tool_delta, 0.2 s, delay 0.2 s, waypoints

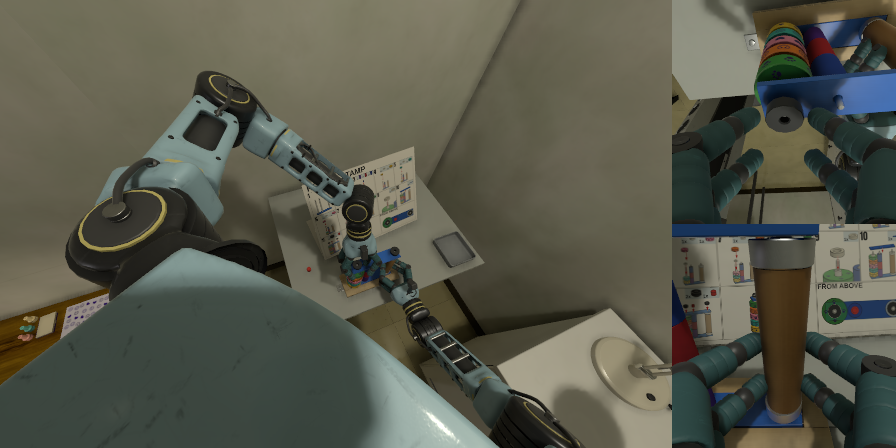R 178 716 280, -34 14 93, 94 0 35, 25, tips 19 -21 129, 19 20 130, -19 19 129, -19 -19 130. L 65 601 226, 7 95 -32, 97 0 23, 34, tips 19 25 131, 19 -25 131, -19 -24 131, -19 25 131. Base. Head 39 58. Camera 787, 0 85 53, 100 0 0

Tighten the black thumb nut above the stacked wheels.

R500500500500500500486t500519493i500468484m500472486r500528486 L506511497468500409501t500500500i500500500m500500500r500500500 B500499501 E499500
